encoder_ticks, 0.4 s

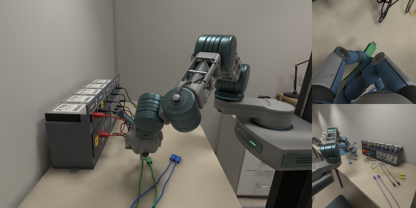R joints 21 -72 59 72 71 61 165, 565 78 69, 7 -64 -76, -100 -10 -1, 0, tips 0 -7 156, -23 0 95, 0 11 155, 16 0 125. Torso joints 583. Base. Camera 574 665 434, -9 -94 -33, -100 8 3
2287,1223,2724,2865,2854,2746,3929,0,0,-7,156,-23,0,95,0,11,155,16,0,125,583,0,0,2048

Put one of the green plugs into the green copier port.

2445,1001,2612,2994,2785,2651,3895,0,0,3,150,-24,0,98,0,-1,147,20,0,120,583,0,0,2048
